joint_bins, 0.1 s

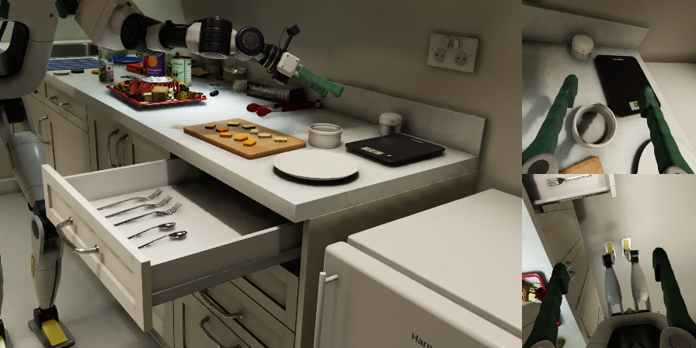R joints 158 -2 -92 93 -84 40 -172, 431 39 1226, 0 0 -100, 0 -100 0, 124. L joints 94 4 21 36 55 -20 172, 848 656 1059, 44 77 -46, 90 -39 20, 91. Torso joints 453. Camera 1895 -345 1339, -75 56 -34, 59 81 4

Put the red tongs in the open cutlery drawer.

128 128 128 128 128 128 128 255 127 124 143 135 128 139 130 187 128
